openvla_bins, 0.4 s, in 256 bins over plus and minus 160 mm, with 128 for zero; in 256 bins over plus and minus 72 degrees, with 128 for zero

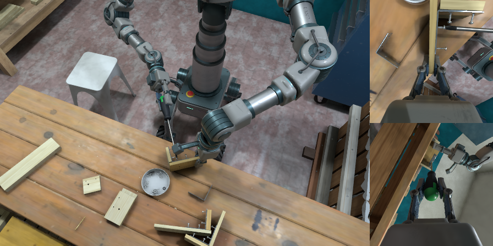R -71 -66 948, 24 84 -48, 55 -53 -65, 30. L 44 124 856, -18 54 82, -24 -84 49, 8. Base. Camera 1574, 2 -51 -86

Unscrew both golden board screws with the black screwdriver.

127 129 128 108 56 171 0 128 128 128 128 128 128 0 128 128 128
